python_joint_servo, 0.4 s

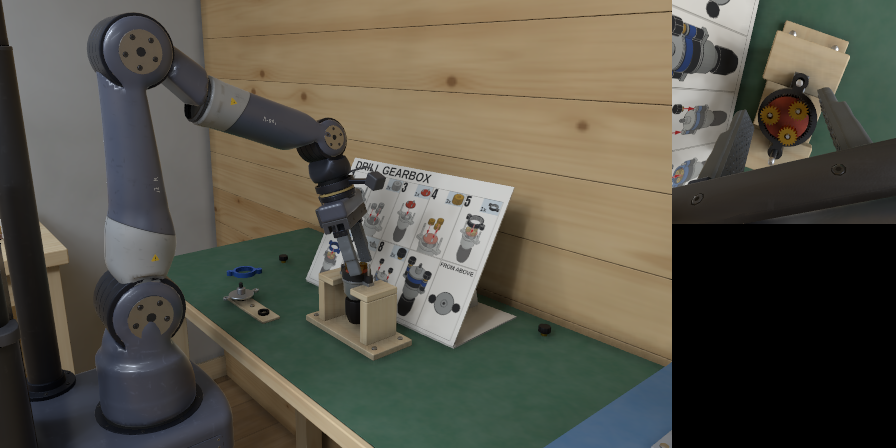R joints 3 9 102 -16 59 -121, 429 -74 139, 18 -25 -95, -82 -58 0, 59. Torso joints 378. Base. Camera -193 -830 492, 58 77 -28, 80 -60 -1
arm.servo_j([0.058, 0.149, 1.781, -0.283, 1.026, -2.116])
arm.gripper.move(0.059)
torso.move(0.378)
base.move(0.000, 0.000, 0.000)

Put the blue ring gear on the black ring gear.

arm.servo_j([-0.059, 0.082, 1.742, -0.285, 1.119, -2.148])
arm.gripper.move(0.066)
